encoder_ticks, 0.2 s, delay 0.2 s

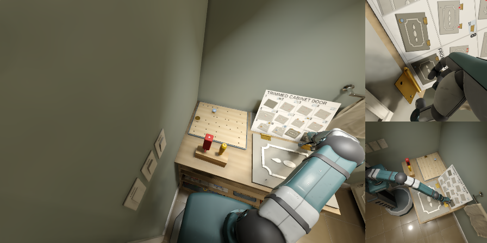R joints 37 69 63 3 -43, 656 -472 59, -5 -48 -88, 100 -8 -1, 29, tips 16 16 107, 16 77 108, 6 43 74. Torso joints 691. Base. Camera 13 194 837, 60 18 -78, 28 -96 0
2474,2836,2760,2085,1563,29,16,16,107,16,77,108,6,43,74,691,0,0,2048

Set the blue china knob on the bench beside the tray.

2426,2721,2944,2038,1662,29,15,17,107,16,77,108,6,43,74,691,0,0,2048
